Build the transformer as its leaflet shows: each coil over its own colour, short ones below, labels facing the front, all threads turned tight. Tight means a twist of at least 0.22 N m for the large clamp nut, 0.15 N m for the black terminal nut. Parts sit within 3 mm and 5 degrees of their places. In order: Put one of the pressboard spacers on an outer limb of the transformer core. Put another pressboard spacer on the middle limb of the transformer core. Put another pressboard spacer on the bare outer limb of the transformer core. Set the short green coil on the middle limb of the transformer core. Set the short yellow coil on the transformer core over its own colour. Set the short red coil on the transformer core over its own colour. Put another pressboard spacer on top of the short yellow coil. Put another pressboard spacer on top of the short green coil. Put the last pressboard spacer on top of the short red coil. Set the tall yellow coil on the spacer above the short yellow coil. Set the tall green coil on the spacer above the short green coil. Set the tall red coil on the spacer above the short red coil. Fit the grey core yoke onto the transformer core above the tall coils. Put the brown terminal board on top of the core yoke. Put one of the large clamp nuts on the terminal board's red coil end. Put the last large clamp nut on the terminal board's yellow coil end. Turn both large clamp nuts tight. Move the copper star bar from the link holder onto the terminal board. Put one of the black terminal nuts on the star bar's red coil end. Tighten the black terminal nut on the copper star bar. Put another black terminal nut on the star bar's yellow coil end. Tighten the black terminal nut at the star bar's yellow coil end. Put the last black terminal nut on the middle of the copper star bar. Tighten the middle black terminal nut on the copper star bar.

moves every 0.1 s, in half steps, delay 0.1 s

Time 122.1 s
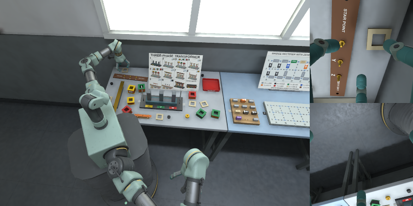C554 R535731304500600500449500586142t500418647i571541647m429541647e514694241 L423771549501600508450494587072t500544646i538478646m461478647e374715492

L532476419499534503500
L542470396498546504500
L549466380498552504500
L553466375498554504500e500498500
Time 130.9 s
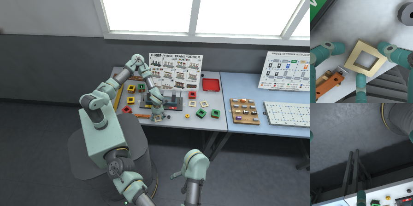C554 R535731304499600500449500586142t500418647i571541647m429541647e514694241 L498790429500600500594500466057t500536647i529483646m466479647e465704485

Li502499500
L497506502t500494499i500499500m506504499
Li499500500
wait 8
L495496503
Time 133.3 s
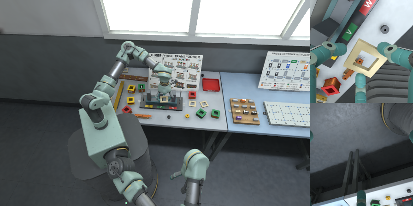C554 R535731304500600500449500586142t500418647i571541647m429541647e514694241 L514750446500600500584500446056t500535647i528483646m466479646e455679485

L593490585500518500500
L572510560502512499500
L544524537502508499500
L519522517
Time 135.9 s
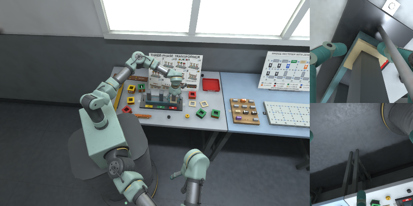C554 R535731304499600500449500586142t500418647i571541647m429541647e514694241 L531778462499600502579502439056t500535647i528483646m466479647e467697482

Lt500502500i502499500m498499500
Lt500503500i504498500m497498500
Lt500504500i504497500m496498500
Lt500507500i507496501m494497500
Li506496501m493498500
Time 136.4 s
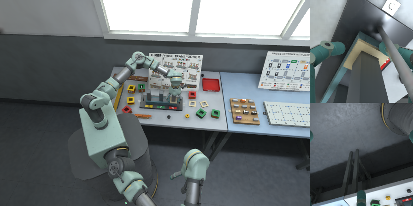C554 R535731304500600500449500586142t500418647i571541647m429541647e514694241 L531779462500600502579502439062t500539647i531482646m464477646e468697482

Lm493498500
Li503499500
L497498502
Lm498500500
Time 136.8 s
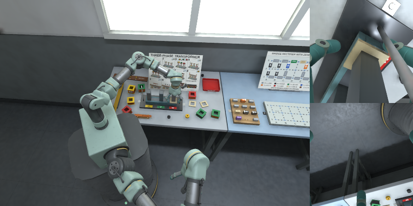C554 R535731304499600500449500586142t500418647i571541647m429541647e514694241 L531779462499600502579502439075t500544647i537478647m457475646e468697482

hold
Lm500501500
hold
Lm501500501
hold
Lm502500501
L497494499
L497474499m503501500
L498446501i500499500m503501500
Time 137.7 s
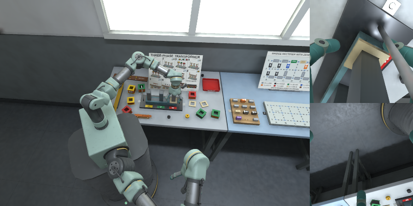C554 R535731304499600500449500586142t500418647i571541647m429541647e514694241 L531778462499600502579502439075t500544647i538478647m457476647e467697482

L497404502m504502499
L492374502
L483356503500496500500
L471356505500490500500
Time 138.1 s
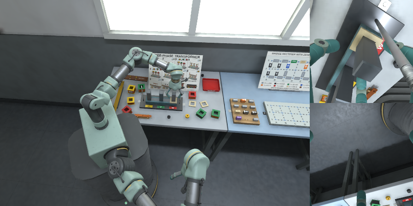C554 R535731304499600500449500586142t500418647i571541647m429541647e514694241 L530760463500600502579501439073t500544647i538478647m461477646e465688482

L452364513500478500500e452420500
L431378521500466500500
L406408529500454500500
L385442533502446499500
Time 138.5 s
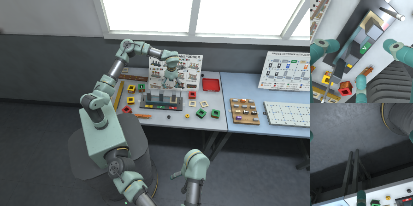C554 R535731304499600500449500586142t500418647i571541647m429541647e514694241 L521736465500600502588501452072t500544647i538478647m461478646e455673482

L377478538502440499500
L375502539502436499500
L379518546502432499500
L386524551502430499500
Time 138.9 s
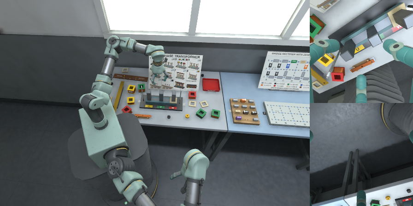C554 R535731304500600500449500586142t500418647i571541647m429541647e514694241 L499732472501600503599500490072t500544647i538478647m461478646e434672490

L392524557502428499500
L400524562502428499500
L405524568501428497500
L410524572501426497500
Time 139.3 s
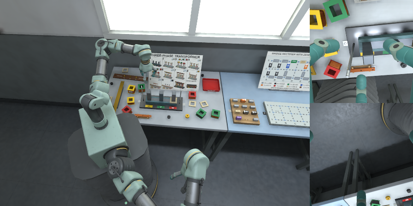C554 R535731304499600500449500586142t500418647i571541647m429541647e514694241 L479737483501600504593498536072t500544647i538478647m461478646e413681497

L413524578501426497500
L418522582502426499500e426578503
L422524586503424498500e435574498
L424524589503424498500
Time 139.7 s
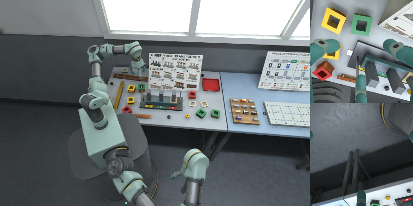C554 R535731304500600500449500586142t500418647i571541647m429541647e514694241 L464742498501600504566496575072t500544647i538478647m461478646e395694498

L428522592502426496500
L429522594502428496500
L431524597502428496500
L430528600502430496500
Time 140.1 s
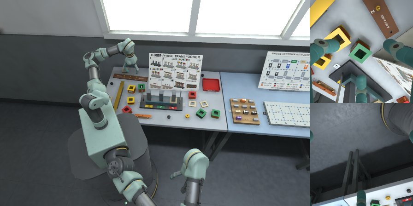C554 R535731304500600500449500586142t500418647i571541647m429541647e514694241 L450747515501600506523494597072t500544647i538478647m461478646e384706496

L431534602502432496500
L431540602502434496500
L432550599502438496500
L433562596502444496500
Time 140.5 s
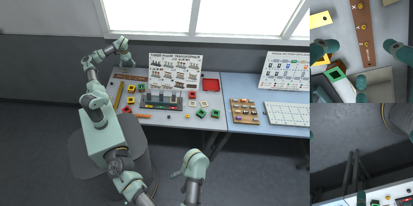C554 R535731304500600500449500586142t500418647i571541647m429541647e514694241 L438754534501600506479494598072t500544647i538478647m461478646e379712494

L440580585502450496500
L450592570503458498500
L469586546503470498500e505494504
L484570525503484498500e507490505
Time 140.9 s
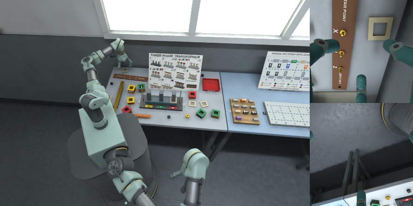C554 R535731304500600500449500586142t500418647i571541647m429541647e514694241 L427770550501600507450495587072t500544647i538478647m461478646e378714494

L495540507502494499500
hold
L501500497
hold
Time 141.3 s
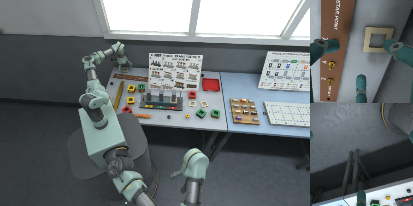C554 R535731304500600500449500586142t500418647i571541647m429541647e514694241 L426778552501600507446494584072t500544647i538478647m461478646e379712494

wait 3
L500494496
hold
L500494496
hold
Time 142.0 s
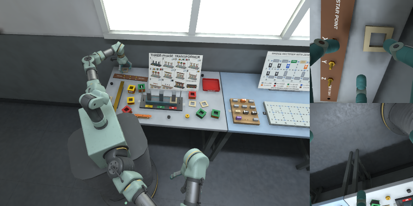C554 R535731304500600500449500586142t500418647i571541647m429541647e514694241 L426778551501600508446494584072t500544647i538478647m461478646e379712494

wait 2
L499508505
L499522514
L499542531496494500500
Re503500501 L502552540493488500500e576484523
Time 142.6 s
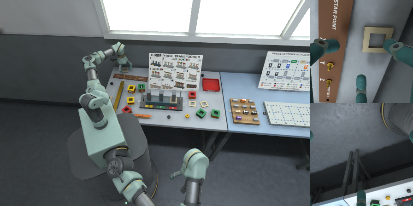C554 R535731304500600500449500586142t500418647i571541647m429541647e514694241 L426779553501600508446494584072t500544647i538478647m461478646e380712495

L504542544491486501500
L508528534493486500500
L507520521496488500500
L503518505497492499500t500495500i497503500m503502500
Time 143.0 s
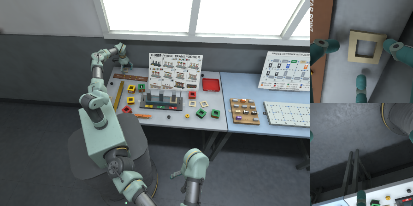C554 R535731305500600500449500586142t500418647i571541647m429541647e514694241 L427788560500600502440499580072t500544647i538478647m461478646e394710499

L499514498t500488500i490506500m510506500
L498506497500498500500t500487499m510506500
Lt500487499i490506500m510506500
Lt500498499i498502500m501500500
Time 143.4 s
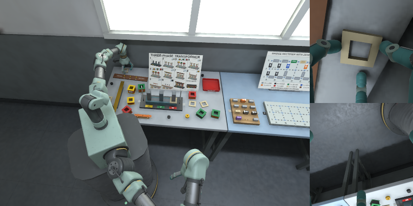C554 R535731304500600500449500586142t500418647i571541647m429541647e514694241 L427790561500600500437500578060t500537647i535480647m468482646e399710500

Lt500497499i496503499m500500499
hold
Li495503499
hold
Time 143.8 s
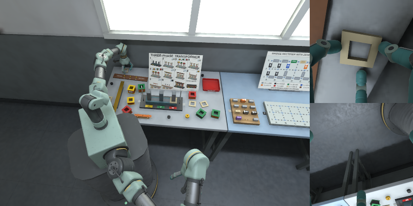C554 R535731304500600500449500586142t500418647i571541647m429541647e514694241 L427790561500600500437500577057t500536647i535480646m471483646e399710500

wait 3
L500496500
L500488500
L497486499506504499500
L497486495513508499500
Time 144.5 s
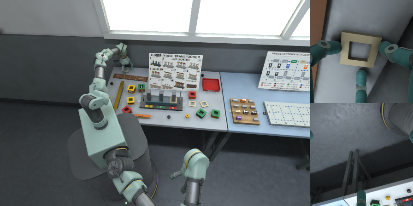C554 R535731304500600500449500586142t500418647i571541647m429541647e514694241 L428790561500600500437500577057t500537647i534479646m471483645e399710500

L497490490521516500500
L499490487523524500500i497505500
L502480480519530501500
L506464474513536502500
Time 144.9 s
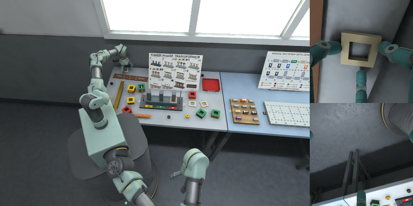C554 R535730304500600500449500586142t500418647i571541647m429541647e514694241 L427788560500599511444491582057t500537647i534479646m471483645e389710498

L512442461503540505500
L519428448494544506500
L537422428490546506500
L553428412487546505500
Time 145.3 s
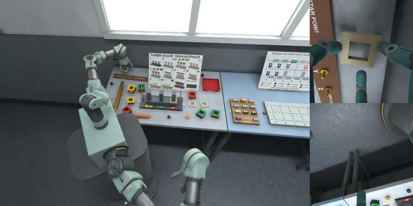C554 R535730305500600500449500586142t500418647i571541647m429541647e514694241 L430780554501599515467486593057t500537647i534479647m471483645e380711495

L570444397487544505500
L581460391487540505500
L589470389489538504500
L590470391490536503500
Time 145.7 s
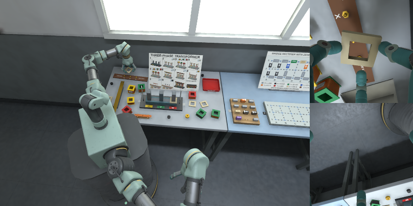C554 R535731304500600500449500586142t500418647i571541647m429541647e514694241 L442769537501600507495493600057t500537647i534479647m471483645e381710495

L591464393492538502500
L589458394494540501500
L589456394496542500500
L587458395497540499500e574466513
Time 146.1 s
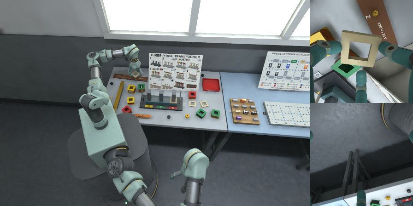C554 R535731304500600500449500586142t500418647i571541647m429541647e514694241 L459763517500600503519497598057t500537647i534479647m471483645e390706498

L589460394497540499500
L589460394498538501500
L589462394498540501500
L589464394497540499500
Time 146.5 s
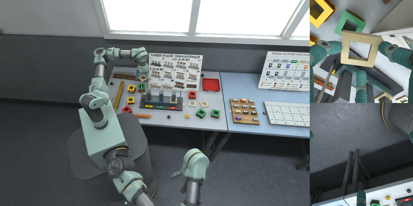C554 R535731304500600500449500586142t500418647i571541647m429541647e514694241 L476756497500600501544499590057t500537647i534479647m471483645e405700500

L590466395499542498500
L590472395499542498500
L588482396500542500500e620472475
L583494399499542498500e616476468
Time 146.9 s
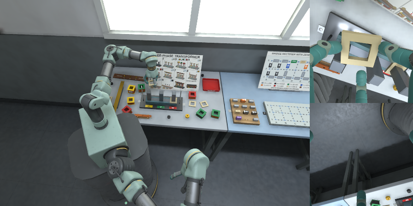C554 R535731304500600500449500586142t500418647i571541647m429541647e514694241 L493750478500600501566499575057t500537647i534479647m471483645e426694499

L568510417499536498500
L546518439499526498500t500496499i497506499
L523514468500514500500
hold
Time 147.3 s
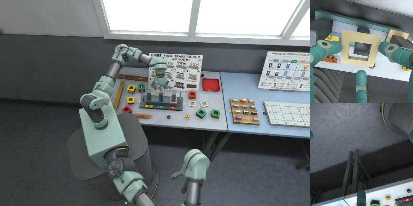C554 R535731304499600500449500586142t500418647i571541647m429541647e514694241 L507751461500600501582499557057t500537647i534479647m471483645e443691494

L499500498499502498500
hold
hold
hold
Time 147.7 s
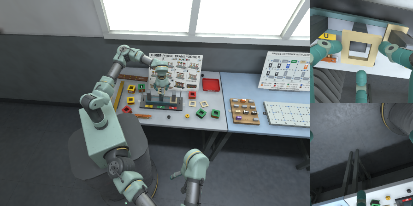C554 R535731304500600500449500586142t500418647i571541647m429541647e514694241 L508752460501600501584499555057t500537647i534480647m471483645e445692493

hold
L497498502
L496498505
hold
L497498502
hold
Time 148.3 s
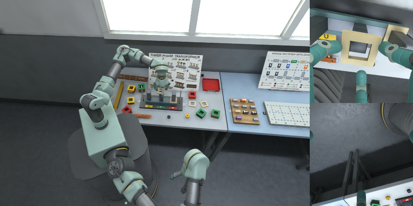C554 R535731304499600500449500586142t500418647i571541647m429541647e514694241 L508752460501600500584499555057t500537647i534480647m471483645e445692493

hold
L497500499498500501500
L496504500495502503500
L496508500495502503500
L496510500495502503500
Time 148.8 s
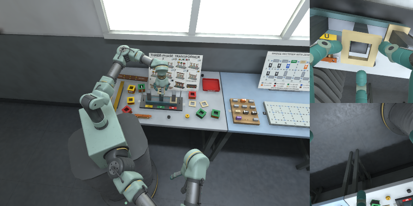C554 R535731304500600500449500586142t500418647i571541647m429541647e514694241 L507753460500600499584501554057t500537647i534480647m471483645e445692494

L497514499497500502500
L497520499
L497536499
L498552501
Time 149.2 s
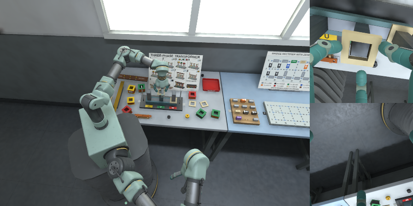C554 R535731304500600500449500586142t500418647i571541647m429541647e514694241 L507757460498600497584503554057t500537647i534480647m471483645e445694494

L498566501
L498574501
L497572499
L497564499
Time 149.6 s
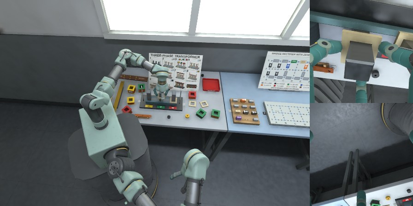C554 R535731304500600500449500586142t500418647i571541647m429541647e514694241 L507769460498600497584503554057t500537647i534480647m471483645e446701494

L497546499
L497532499t500497499i497503499
Lt500499500i499501500
Lt500501500i501500500m499500500
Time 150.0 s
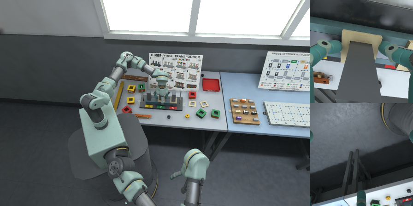C554 R535731304500600500449500586142t500418647i571541647m429541647e514694241 L507778460498600497584503554058t500537647i535480647m471483645e446706494

L498498501t500502500i502499500m498499500
Lt500504500i503499500m497498500
Lt500504500i504498500m496497500
Lt500506500m494496501
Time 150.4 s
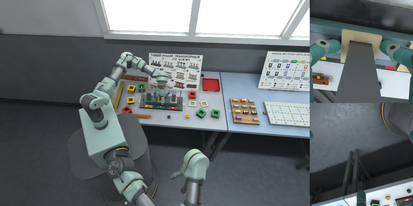C554 R535731304500600500449500586142t500418647i571541647m429541647e514694241 L507778460499600497584503554063t500540647i537478647m469482646e447707494

Lt500506500i501500500m494497501
Lt500505500
hold
Lm499499500
hold
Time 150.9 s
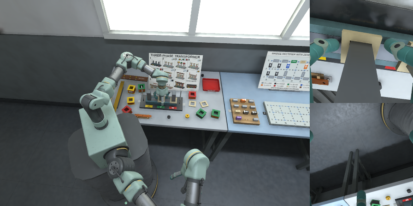C554 R535731304499600500449500586142t500418647i571541647m429541647e514694241 L507778460499600497584503554073t500546647i539478647m463478646e446707494

hold
Lt500499500
Lt500498500
hold
Lt500498500
hold
L497494499
L497476499t500499500
L497452499
L497418499502500499500
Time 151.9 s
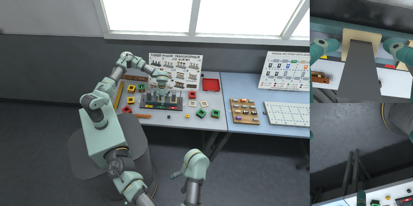C554 R535731304499600500449500586142t500418647i571541647m429541647e514694241 L507776460499600497584503554072t500544647i539478647m462478646e446706495

L497390499
L499372498503500498500
L499366498
L499366498504502500500
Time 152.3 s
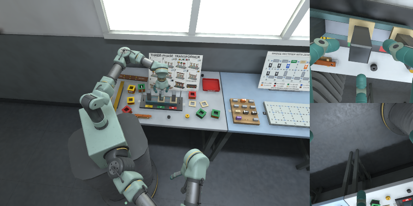C554 R535731304500600500449500586142t500418647i571541647m429541647e514694241 L507756460500600498584501554071t500544647i539478647m463478646e445696494

L497372499
L497396499502500499500
L497424499
L497456499
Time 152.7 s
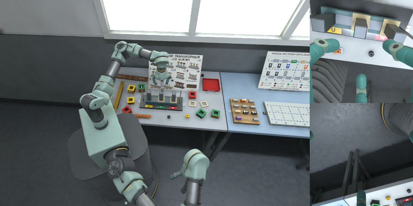C554 R535731304500600500449500586142t500418647i571541647m429541647e514694241 L507735460500600500584500554071t500544647i539478647m462478646e444683492

hold
hold
hold
hold
B501498505
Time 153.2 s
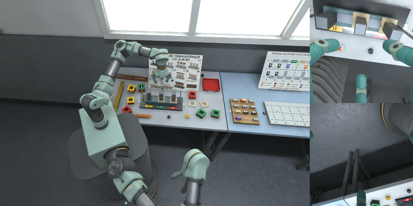C554 R535731304499600500449500586142t500418647i571541647m429541647e514694241 L507731460500600500584500554071t500544647i539478647m462478646e444680491

B503494513
B505490523
B507486532
B509483540
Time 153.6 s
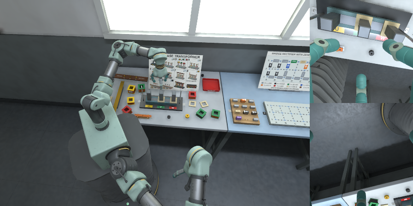C554 R540730308500600500445500584142t500418647i571541647m429541647e520694243 L504731462500600500581500558071t500544647i539478647m462478646e441681490

B511479548
B513476556
B515473563
B516471568
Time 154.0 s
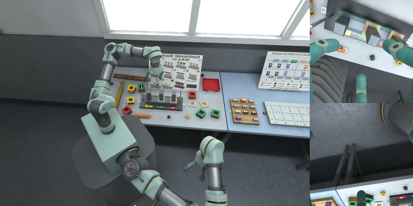C554 R555731319500600500433500574142t500418647i571541647m429541647e543694251 L496731466500600500571500570071t500544647i539478647m462478646e430681485

B517470573
B518468577
B519467579
B520466581
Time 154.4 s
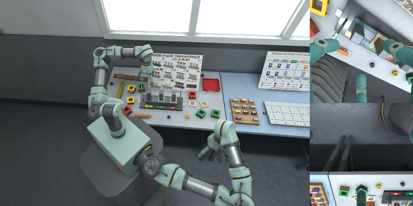C554 R572731340499600500418500557142t500418647i571541647m429541647e575694271 L482731470500600500554500584071t500544647i539478647m462478646e414681474

B520466582
B519466581
B518467578
B518468576
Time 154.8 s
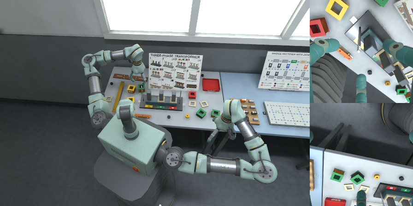C554 R586731367499600500407500536142t500418647i571541647m429541647e605694301 L467731471500600500532500595071t500544647i539478647m462478646e399681458

B517470572
B516472567
B514474560
B513477554
